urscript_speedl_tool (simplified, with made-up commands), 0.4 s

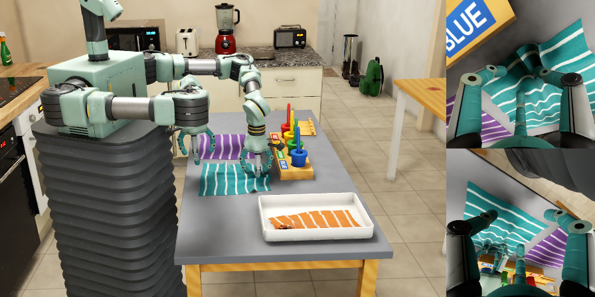R -106 644 1407, 7 100 7, -2 -7 100, 87, tips 0 -52 147, 45 26 146, -45 26 147. L 98 724 1412, 0 100 0, 1 0 -100, 54, tips 0 34 147, 30 -18 146, -30 -17 146. Base. Camera 739, -1 41 91, 100 3 0

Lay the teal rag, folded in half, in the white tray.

right: speedl(in_tool([-0.001, -0.001, 0.000, 0.00, 0.00, 0.00]), a=5)
right: rq_move(98)
right: set_thumb([0.000, 0.000, 0.000])
right: set_index([0.000, 0.000, 0.000])
right: set_middle([0.000, 0.000, 0.000])
left: speedl(in_tool([0.000, 0.000, 0.000, 0.00, 0.00, 0.00]), a=5)
left: rq_move(245)
left: set_thumb([0.000, -0.055, -0.019])
left: set_index([-0.063, 0.037, -0.028])
left: set_middle([0.063, 0.035, -0.027])
set_base([0.000, 0.000, 0.000])
